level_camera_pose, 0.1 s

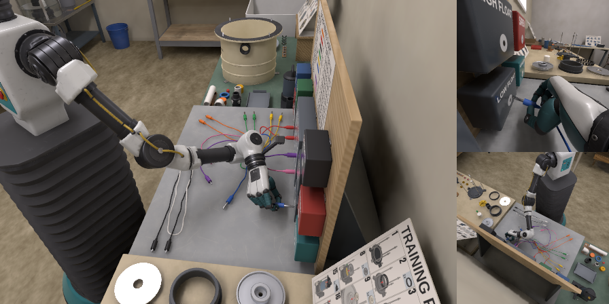R 111 753 626, 49 77 -41, -34 -27 -90, 2, tips 20 33 107, 19 55 108, 6 45 63, -10 44 56, -22 42 51. Base. Camera 1583, -3 64 77, 100 5 0
R528688406549577459466473410002t500500500i500500500m500500500r500500500l500500500 B500500500

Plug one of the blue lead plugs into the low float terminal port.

R528688407549577458466473410000t499509495i503488493
